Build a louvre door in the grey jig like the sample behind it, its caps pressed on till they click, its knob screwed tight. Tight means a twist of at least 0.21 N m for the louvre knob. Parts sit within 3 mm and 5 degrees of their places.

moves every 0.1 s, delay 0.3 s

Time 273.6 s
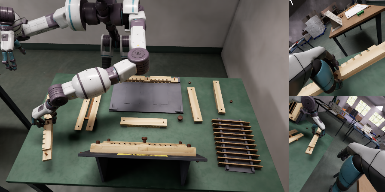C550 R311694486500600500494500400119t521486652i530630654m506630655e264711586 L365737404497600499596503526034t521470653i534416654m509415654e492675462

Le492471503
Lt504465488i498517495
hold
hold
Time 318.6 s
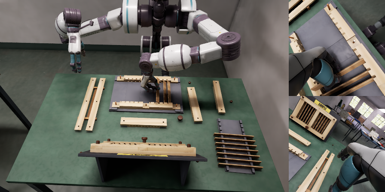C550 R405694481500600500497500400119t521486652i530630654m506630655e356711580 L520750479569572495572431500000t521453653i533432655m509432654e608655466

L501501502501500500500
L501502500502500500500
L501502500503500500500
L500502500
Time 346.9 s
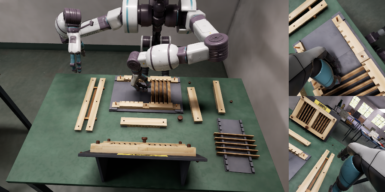C550 R405694481500600500497500400119t521486652i530630654m506630655e356711580 L503745480570571498571430500008t521456653i533428655m509428654e591654463

L552498449499485506500
L551499450499484506500e560509519
L551499451498484506500e554506521
L551499451498483506500e549505522
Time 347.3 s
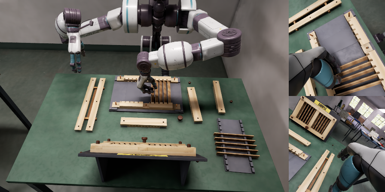C550 R406694481500600500497500400119t521486652i530630654m506630655e356711580 L516738466565575508575434511008t521456653i533428655m508428654e610651468

L552499451497482506500
L553499450496481507500
L552499451495480507500e539510523
L552499451495480506500e534508522
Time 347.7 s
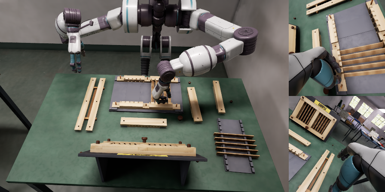C550 R405694481500600500497500400119t521486652i530630654m506630655e356711580 L537738447555581521576442530008t521456653i533428655m508428654e633654477

L552499452495480506500e528505520
L552499452494480506500e526507519
L552499452494480506500e522507517
L552499452493480505500e519507515
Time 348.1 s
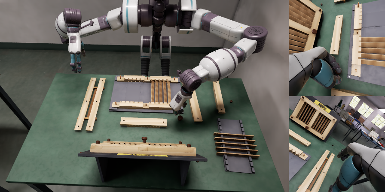C550 R406694481500600500497500400119t521486652i530630654m506630655e356711580 L555737431541586529570450550008t521456653i533428655m508428654e649658486

L552501453493480504500e514507511
L551499453493481504500e511505509
L550499453493482503500e507504506
Re500500500 L550499453492482502500e504505503
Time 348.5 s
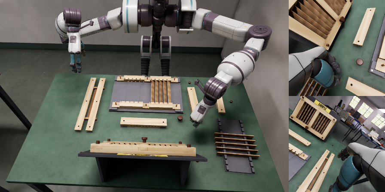C550 R406694481500600500497500400119t521486652i530630654m506630655e356711580 L578737409523592532554461574008t521456653i533428655m508428654e657661493

L550500453492483502500e501506500
L550500453493485502500e497504497
L548503454494486501500
L545507456494488500500
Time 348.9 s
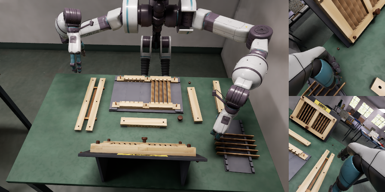C550 R405694481500600500497500400119t521486652i530630654m506630655e356711580 L599737390511595528534470589008t521456653i533428655m508428654e661663496

L536516465495490500500
L522524478496493499500
L509529490497496499500
L501529496e498510498
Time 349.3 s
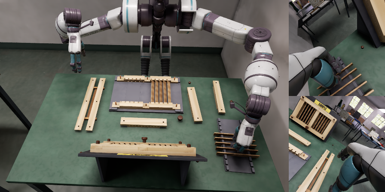C550 R405694481500600500497500400119t521486652i530630654m506630655e356711580 L619738372503597522516478596008t521456653i533428655m508428654e658666493

L498522499
L498512500
hold
L499500500
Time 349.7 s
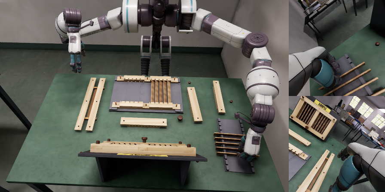C550 R406694481500600500497500400119t521486652i530630654m506630655e356711580 L626749366502598519509481598008t521456653i533428655m508428654e656672491

hold
L499501500
L500506500
L501511500
L501515501
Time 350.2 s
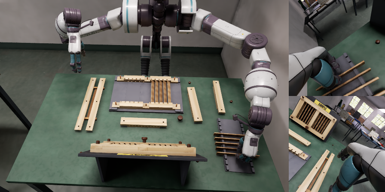C550 R405694481500600500497500400119t521486652i530630654m506630655e356711580 L625751366502598518509481598008t521456653i533428655m508428654e656672490

L501513501
L501508500
hold
hold
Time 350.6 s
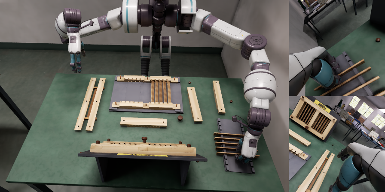C550 R405694481500600500497500400119t521486652i530630654m506630655e356711580 L625755366502598519510481598008t521456653i533428655m508428654e655674490

hold
Li500502500
Lt500496501i500505500m501504501
Li500505500
Lt500496500i500506500m500505500
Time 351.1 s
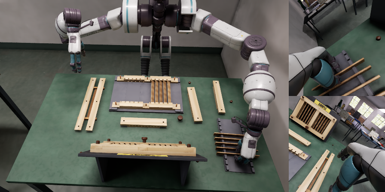C550 R405694481500600500497500400119t521486652i530630654m506630655e356711580 L626757366502598518510481598008t521456653i533428655m508428654e655675490

Lt500498499i500502499m500501499
Lt501491497i499505498m499504498
Lt502484495i498507497m499506497
Lt502481493i498509496m499508496
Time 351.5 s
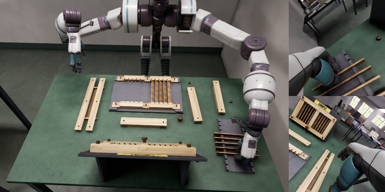C550 R405694481500600500497500400119t521486652i530630654m506630655e356711580 L626757366502598518509482598003t521455654i534431656m509431655e655675490

Li498510496
Lt502483494m499509496
hold
L500496501
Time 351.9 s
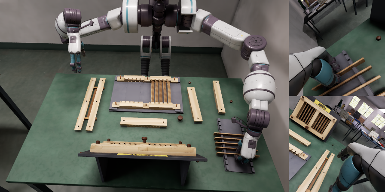C550 R405694481500600500497500400119t521486652i530630654m506630655e356711580 L626757366502598518509482598000t521452653i534431655m509431654e655675490

L500488501
L500479500
L500474500501500501500e500488500
L495468503502502500500e500484501
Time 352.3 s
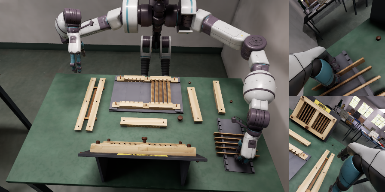C550 R405694481500600500497500400119t521486652i530630654m506630655e356711580 L626756366502598518509481598000t521452653i534431655m508431654e656675490

L488461509502506500500e502479502
L475464519503509499500e505480506
L463476531504510499500
L452491539505512499500
